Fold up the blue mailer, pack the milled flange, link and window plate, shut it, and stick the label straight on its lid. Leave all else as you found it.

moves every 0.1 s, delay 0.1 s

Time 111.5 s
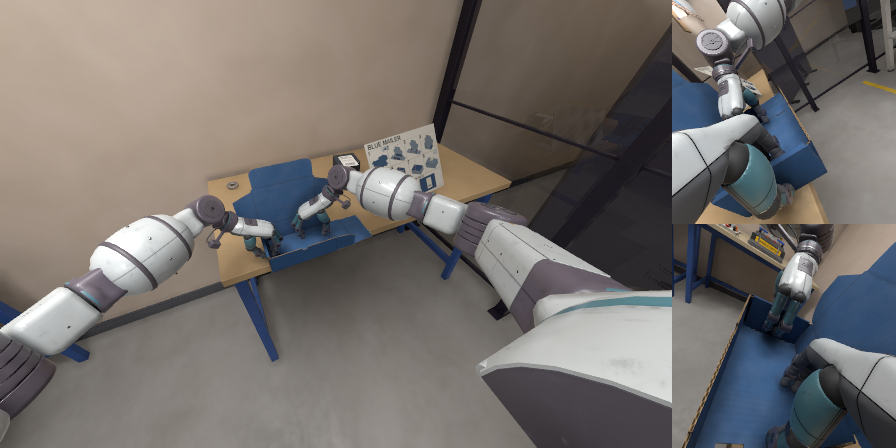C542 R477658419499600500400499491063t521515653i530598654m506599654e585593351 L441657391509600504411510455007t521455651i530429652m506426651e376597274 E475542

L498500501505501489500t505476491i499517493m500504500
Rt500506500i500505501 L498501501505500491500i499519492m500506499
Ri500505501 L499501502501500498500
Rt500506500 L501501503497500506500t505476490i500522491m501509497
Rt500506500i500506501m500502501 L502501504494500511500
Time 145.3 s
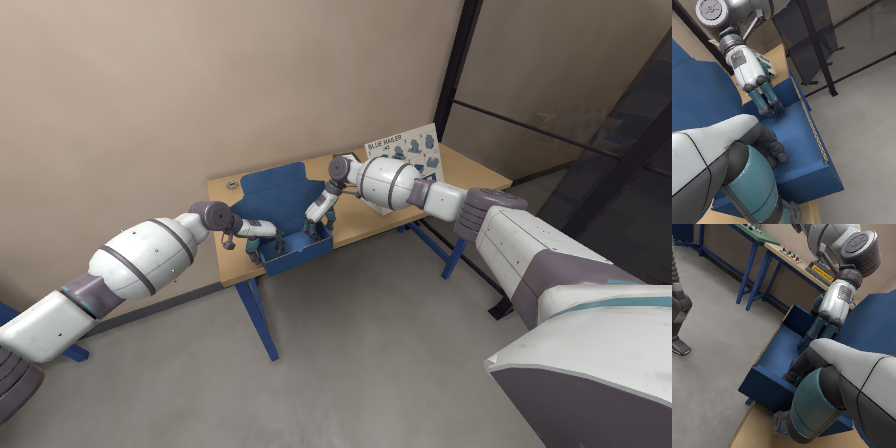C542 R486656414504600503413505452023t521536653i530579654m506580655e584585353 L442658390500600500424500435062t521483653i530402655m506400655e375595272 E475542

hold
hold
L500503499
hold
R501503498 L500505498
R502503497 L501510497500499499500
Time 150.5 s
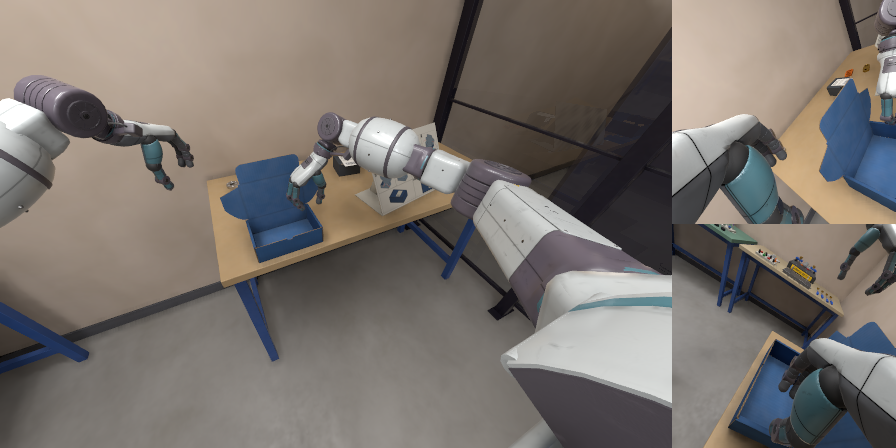C542 R475618415504600502406505467046t521525653i530591654m506591654e585570358 L393581396501599514492514401075t522490653i530395655m506394654e353561259 E475542

R481458455499513502500t500489500i500511500m500511500
R480457455499512502500t500488500i500511500m500511500e516484498 L499500500
R481458455499512502500t500489500i500511500m500511500e512482499
R481458455499513502500t501489500i500511500m500511500e508483500
R481458455499513502500t501489500i500511500m500511500e503484502
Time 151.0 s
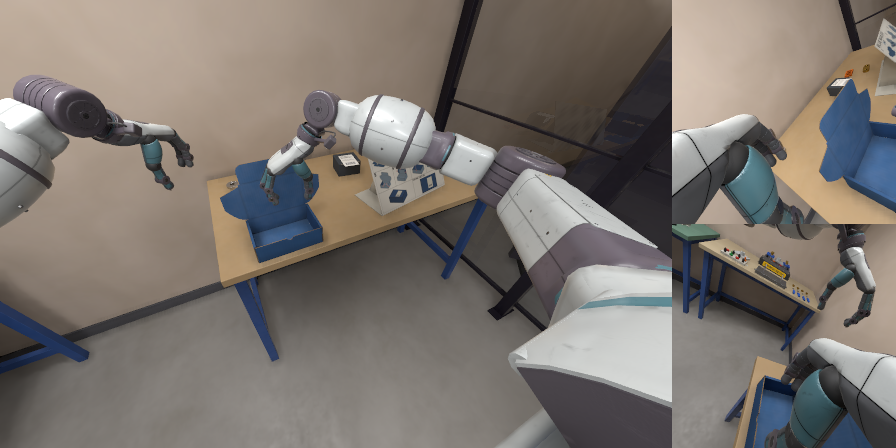C542 R466598393503600501401503487077t521509653i530606654m506606654e592564357 L393582396501599514492514401075t522490653i530395655m506394654e352561259 E475542

R481458455499512502500t500488500i500511500m500511500e498483504
R481458455499512501500t500488500i500510500m500511500e494481505
R482461458499512501500t500489499i500510500m500511500
R488476474t500494499
R496492491500502501500t500498500i500503500
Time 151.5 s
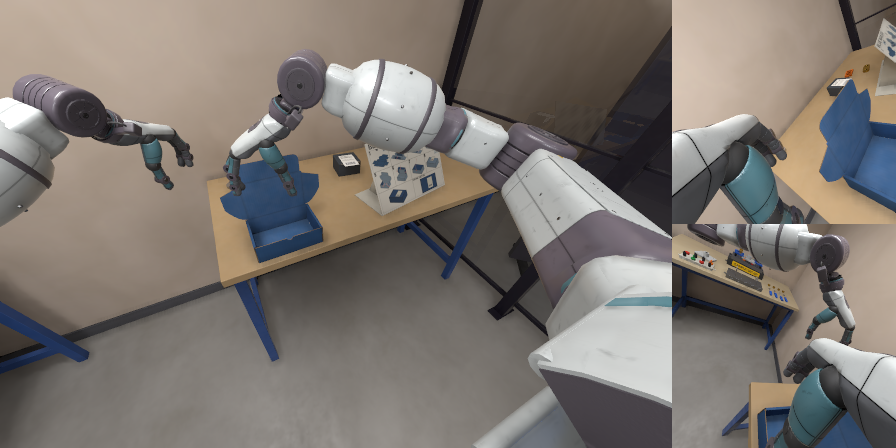C542 R456576369501600500401501511114t521490653i530624655m506624655e590554359 L393581396501599514492514401075t522490653i530395655m506394654e352561259 E475542

hold
R502500502499500500500
R501500501
hold
hold
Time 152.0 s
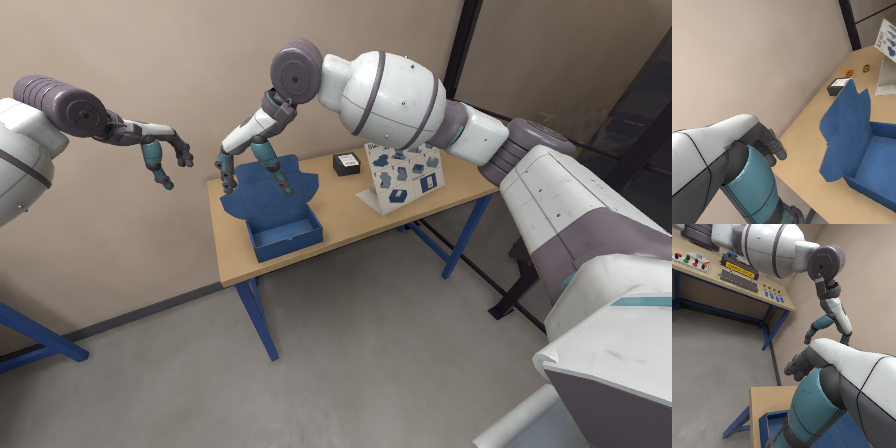C542 R455574366500600500401500513118t521488652i530626655m506627655e589553359 L393582396501599514492514401075t522490653i530395655m506394654e352561259 E475542

hold
R500501500
R500501500 L500501501
hold
hold
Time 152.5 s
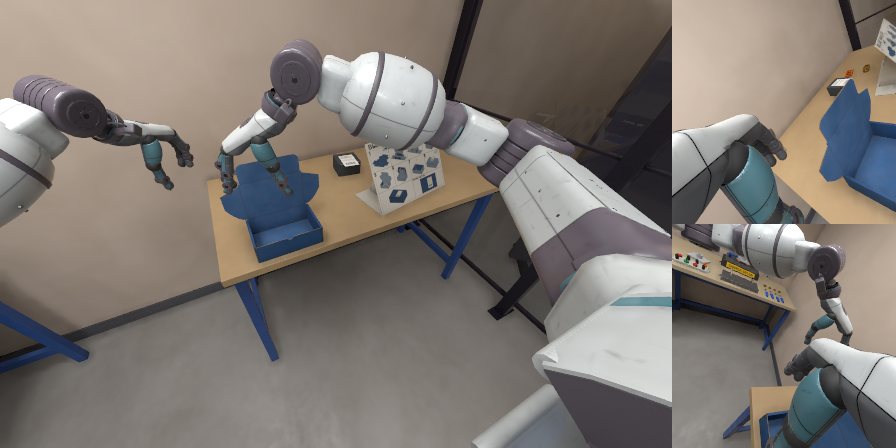C542 R455574366500600500401500513118t521488652i530626655m506627655e589553359 L393582396501599514492514401075t522490653i530395655m506394654e352562259 E475542

hold
B503500500
B510499500
B521498500
B533497501
B544496501
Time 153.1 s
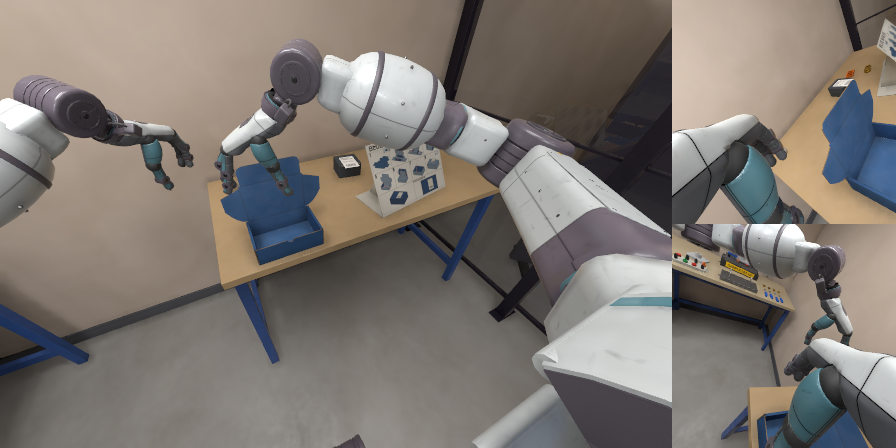C541 R455573367500600500401500513118t521488652i530626655m506627655e589553361 L392581397501599514492514401075t522490653i530395655m506394654e352562261 E475542

B552495501
B559495500
B564495501
B566495501
B566494501
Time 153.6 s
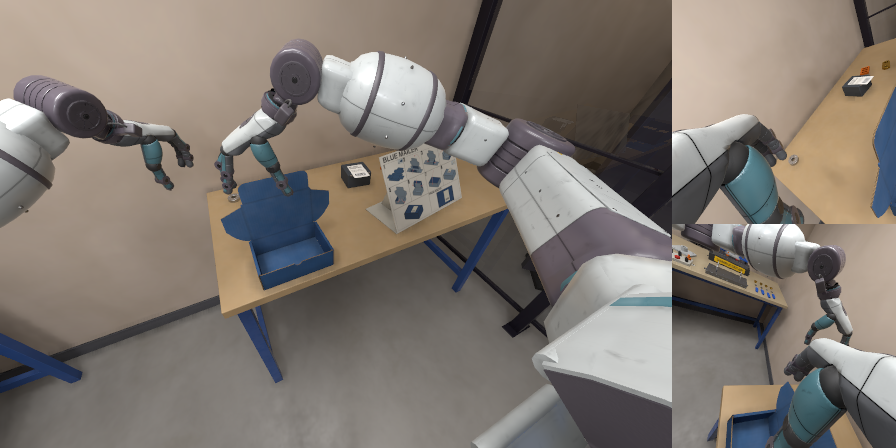C542 R455574366500600500401500513118t521488652i530626655m506627655e589553359 L393582397501599514492514401075t522490653i530395655m506394654e352562259 E475542

L499501501 B565494501
R500500500 B563494501
B557495501
B550496500
B541497500
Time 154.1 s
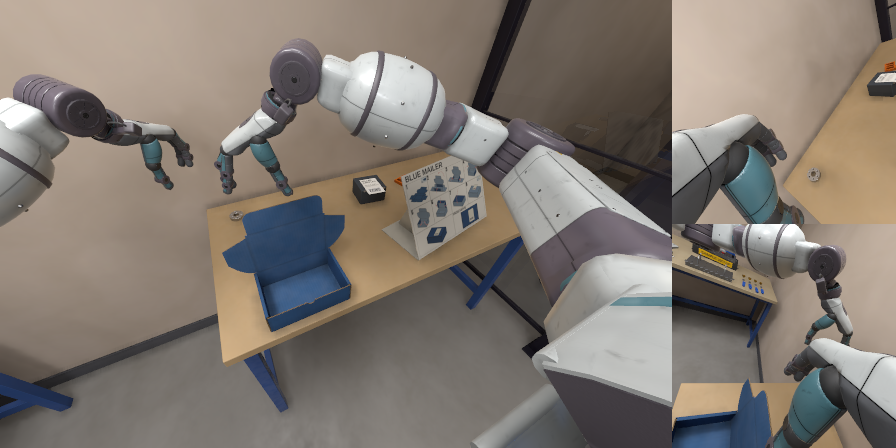C542 R455574366500600500401500513118t521488652i530626655m506627655e589553358 L392582396501599513492513401075t522490653i530395655m506394654e353561258 E475542

B531497500
B520498501
hold
hold
hold
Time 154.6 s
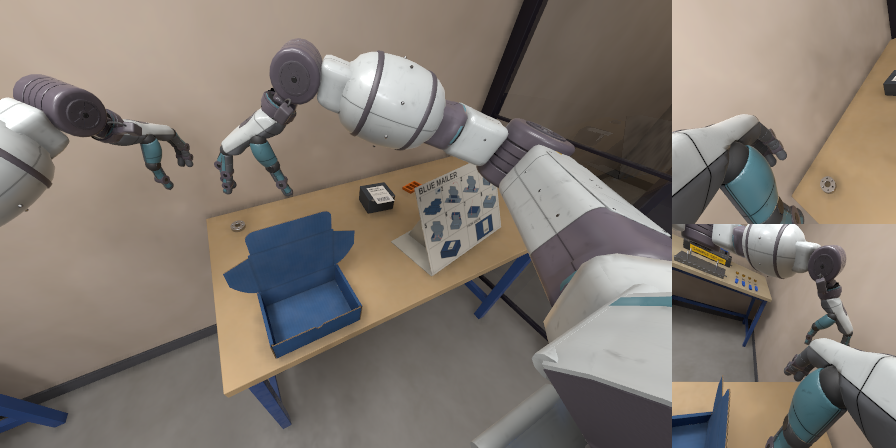C542 R455574366501600499401501513118t521488652i530626655m506627655e590553358 L392582396502599513492513401075t522490653i530395655m506394654e353561258 E475542

hold
hold
hold
hold
hold
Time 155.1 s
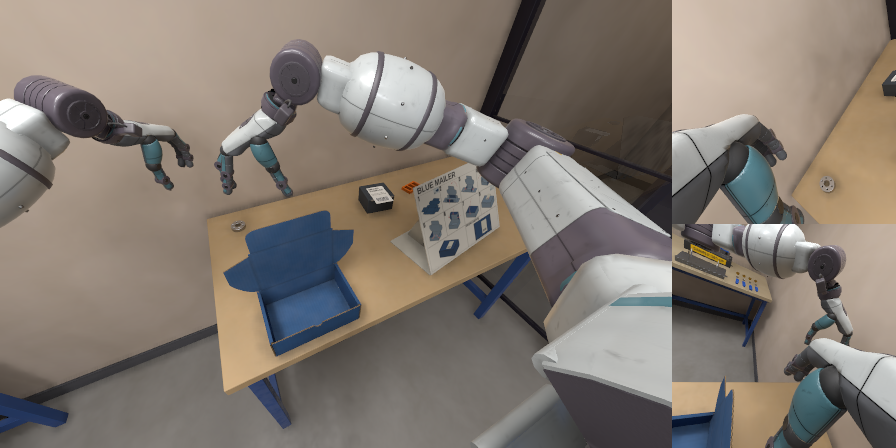C542 R455574366500600500401500513118t521488652i530626655m506627655e589553359 L392582397501599514492514401075t522490653i530395655m506394654e353562259 E475542

hold
hold
hold
L500520513498500500500
L501540526497500500500
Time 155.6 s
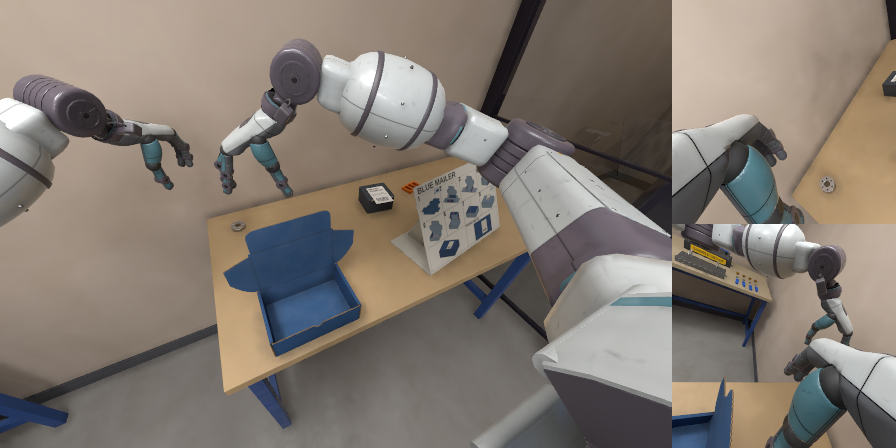C542 R455574366500600500401500513118t521488652i530626655m506627655e589553360 L392581397501599514492514401075t522490653i530395655m506394654e352562259 E475542

L503551532496500500500
L503548532497500501500
L503547530497500501500e522512525
L503547529497500501500e524511526
R500499499 L503547529497500501500e526512527
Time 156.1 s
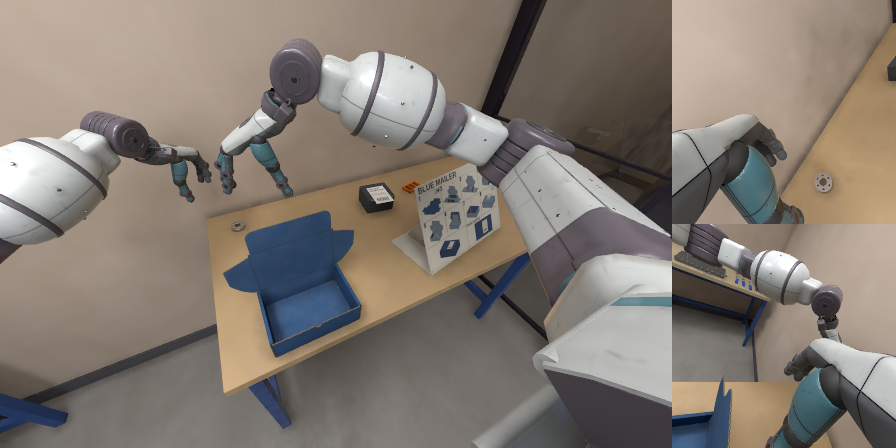C542 R455574366500600500401500513118t521488652i530626655m506627655e589553359 L393605411501600507492507401075t522490653i530395655m506394654e363569271 E475542

L503549530497500501500e530514528
L502550531497500501500e533513530
L502545530498500501500
L502529518
hold
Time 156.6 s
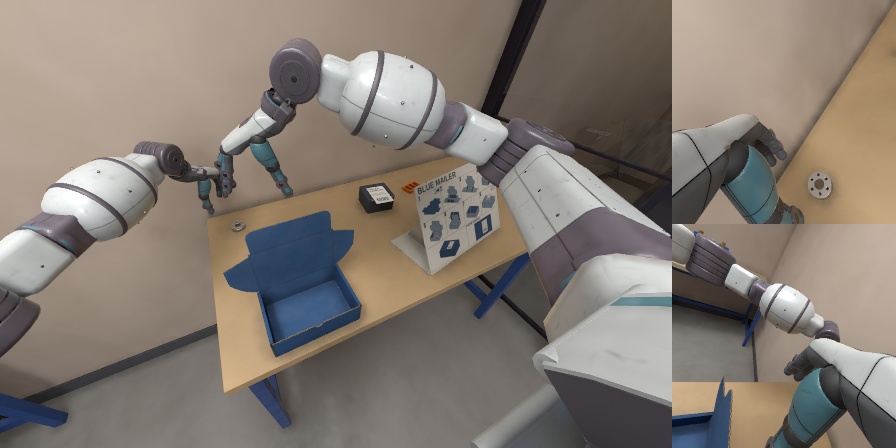C542 R455574366501600500401501513118t521488652i530626655m506627655e589553359 L394630426501600500491500400075t522490653i530395655m506394654e379575287 E475542

hold
hold
hold
hold
L501501503
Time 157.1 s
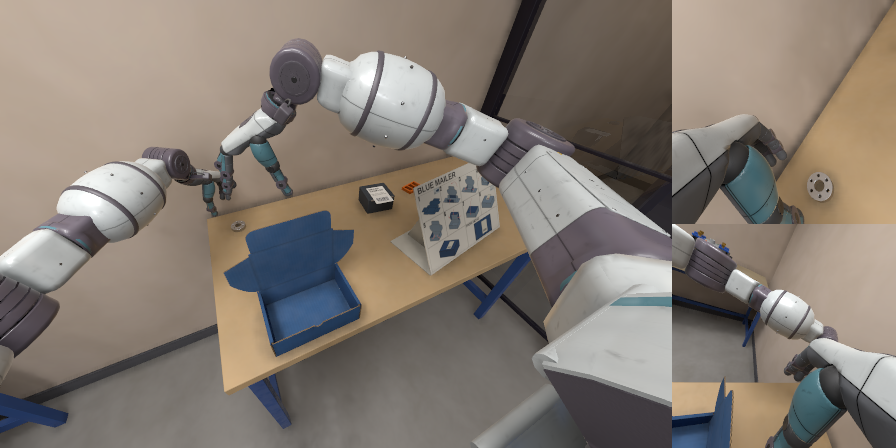C542 R455573366500600500401500513118t521488652i530626655m506627655e589553360 L394632428500600500492500400075t522490653i530395655m506394654e381576289 E475542

L501501503
hold
hold
L500500500
hold
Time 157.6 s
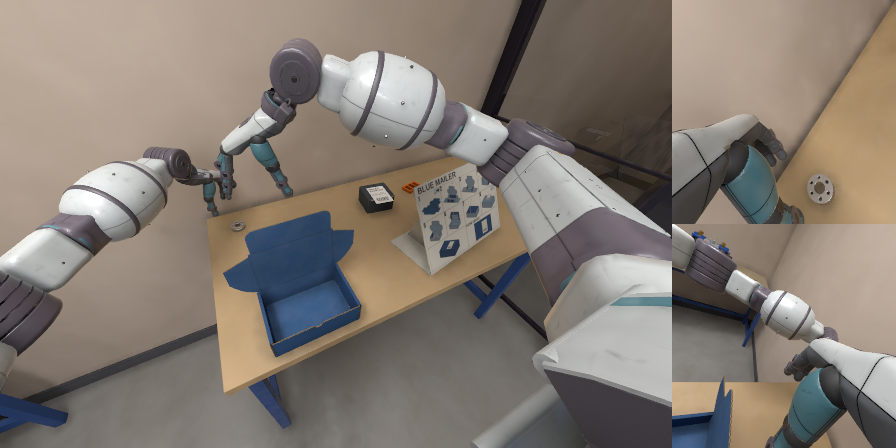C542 R455573366500600500401500513118t521488652i530626655m506627655e589553360 L395632429500600501492501400075t522490653i530395655m506394654e382576289 E475542

L502506501
L509521504
L515535505
L518542506
L515540506
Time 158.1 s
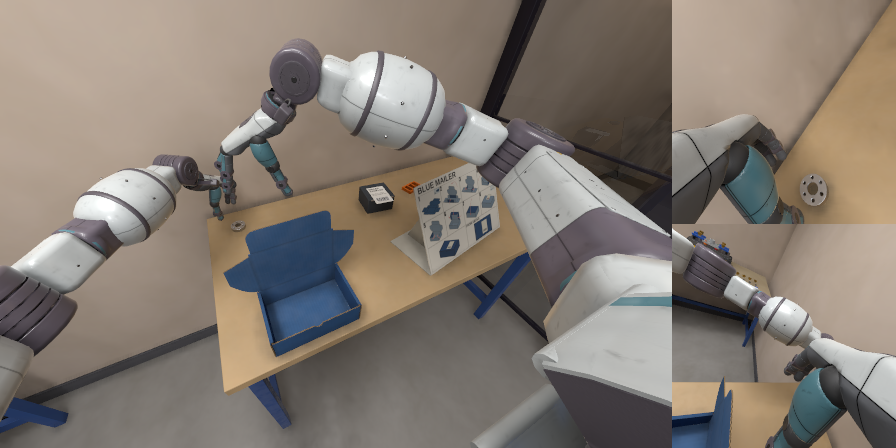C542 R455574366500600500401501513118t521488652i530626655m506627655e589553360 L399643430500600500492500400075t522490653i530395655m506394654e387582291 E475542

L511536504e517512507
L506531502t500497500i500502500m500502500e513509505
L502525501t500493500i500505500m500506500e510508503
L501520499t500490500i500509500m500509500
L499510500t500489500i500510500m500511500
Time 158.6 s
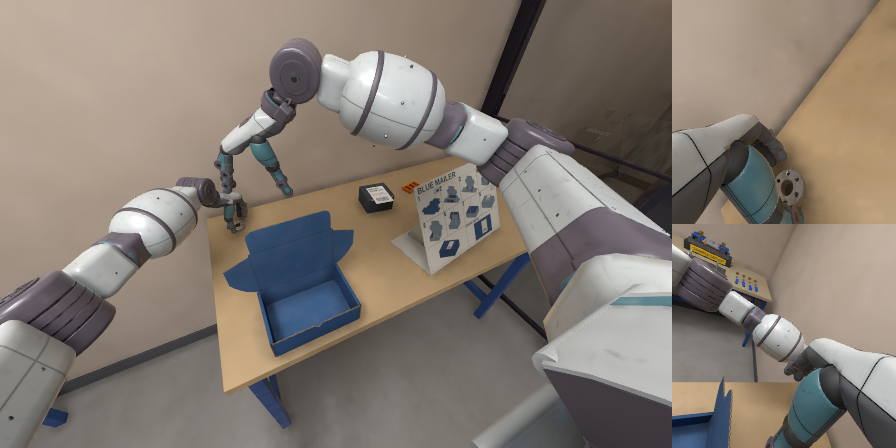C542 R455574366500600500401500513118t521488652i530626655m506627655e589553360 L403660432500600500491500400067t522486653i529398655m506398654e394587294 E475542

Lt500489500i500512500m500511500
Lt499490500i500511500m500510500
Lt500490500i500506500m500504500
Lt500499500i500502500m500501500
Lt501485498i500510498m500504499
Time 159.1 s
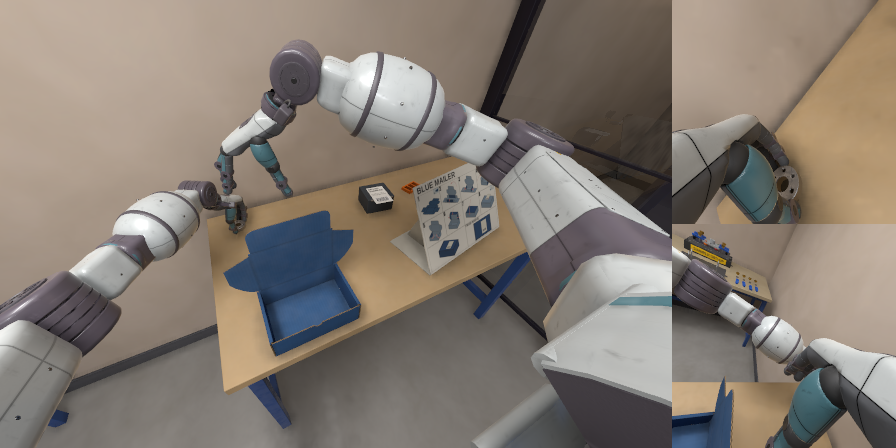C542 R455574367500600500401500513118t521488652i530626655m506627655e589553360 L403660432500600500492500400051t521480654i529409655m506409655e394587295 E475542

Lt502471494i500518496m501509497
L499501500t503462490i500523494m501512496
L499485500
L500468500t503463490i500525493m500515496
L499455501
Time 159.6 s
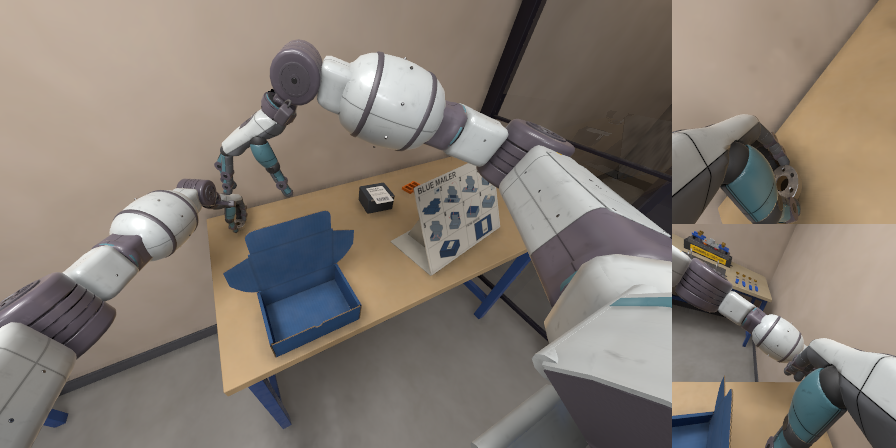C542 R455574366500600500401500513118t521488652i530626655m506627655e589553359 L403657431500600500492500400047t522477653i530411655m506409654e393587293 E475542

L500460499t502465491i499524494
L501480498499500500500t502467492i498521494m501514496
L501495500t502470493i498519495m501513497
Lt502472494i499518496m502512497
Lt502474494i499516496m502511497
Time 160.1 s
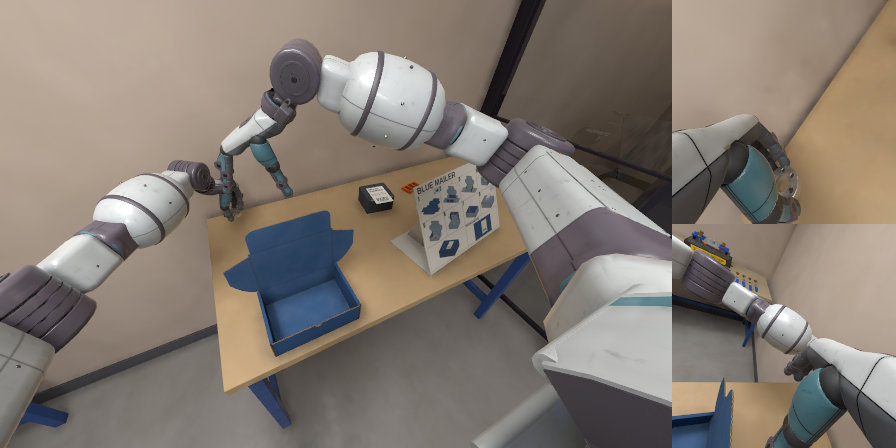C542 R455574366500600500401500513118t521488652i530626655m506627655e589553360 L403644432500600500492500400047t522478653i530412655m505410655e389581293 E475542

Lt501476495i499515496
Lm501510497
L501499498m501511497
L500499498t502473494i499516496
L499500498
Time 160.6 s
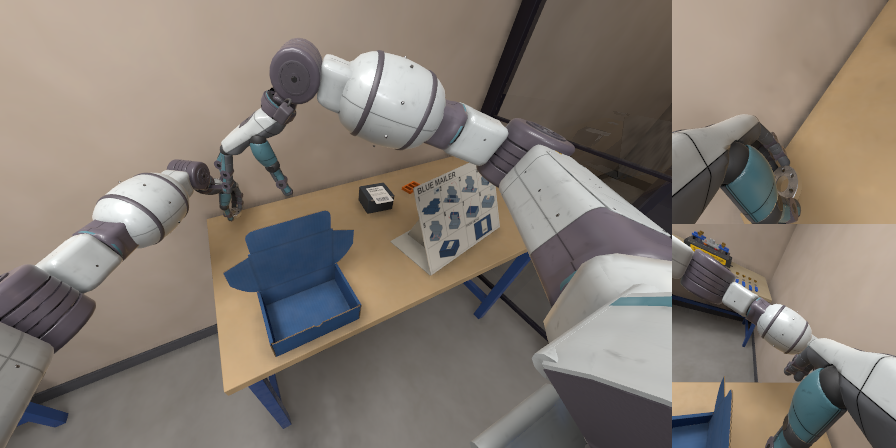C542 R455573366500600500401500513118t521488652i530626655m506627655e589553360 L403643431500600500492500400047t522479653i531412654m506410655e388581293 E475542

Lt502471494i499517496m501512496
Li499518496
hold
L500497495
L498489474500503500500e471499477
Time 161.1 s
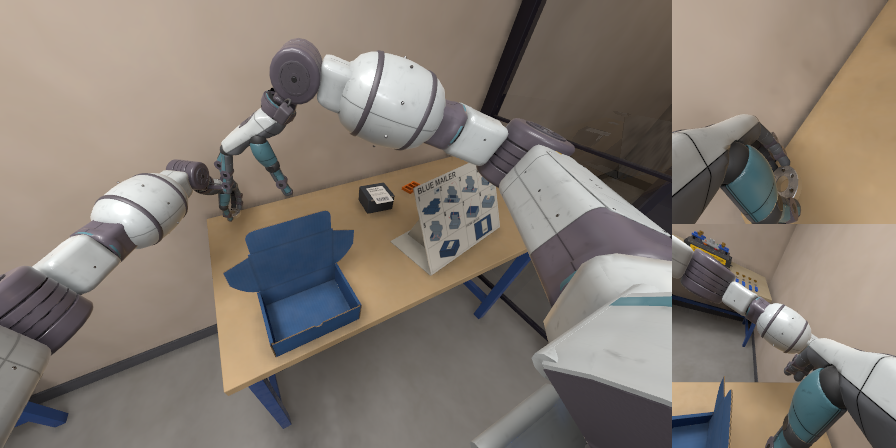C542 R455574366500600500401500513118t521488652i530626655m506627655e589553359 L403643430500600500492500400047t522478653i531412655m506410655e387581291 E475542

L495481452500506500500e451499458
L493475440500507499500e447499450
L494475437499508499500e453498449
L494474438499508499500e459494450
L496475439498508499500e463492450
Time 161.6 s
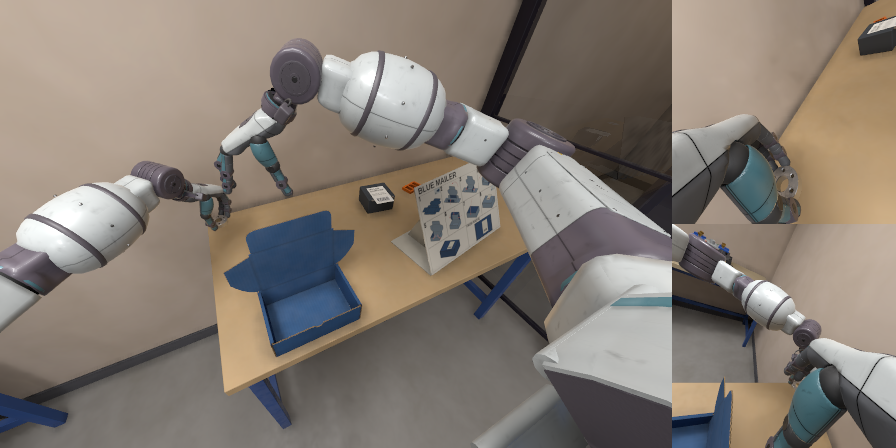C542 R455573366500600500401500513118t521488652i530626655m506627655e590553360 L400631402499600502479501402047t522479653i531412655m506410655e362580266 E475542

L496476440498508499500e467491451
L498478439498508499500e471491452
L501478440498508499500e475490453
L507482440498508499500e479490455
L515490440498508498500t502472494i498517496e482493457
